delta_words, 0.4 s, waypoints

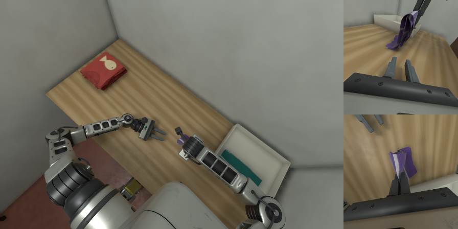R 140 753 109, 11 98 14, 63 -17 76, 4. L 14 835 178, 90 28 -32, -34 0 -94, 24. Base. Camera 1653, 7 94 35, 100 -8 0

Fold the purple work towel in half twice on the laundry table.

R left 18 down 23 near 22 tipnear 2 tipleft 2 open 1 L cw 1 B500500500
